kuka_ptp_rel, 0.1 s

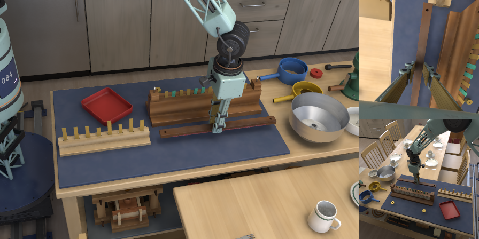R joints 0 55 83 0 43 -30, 933 0 79, -1 0 -100, -50 87 1, 27. Torso joints 166. Base. Camera 1019 -1042 1081, -14 70 -69, 96 27 8

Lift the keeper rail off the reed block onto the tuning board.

PTP_REL {A1 -0.01, A2 0.68, A3 -0.16, A4 -0.02, A5 -0.51, A6 0.03}
GRIP(0.0)
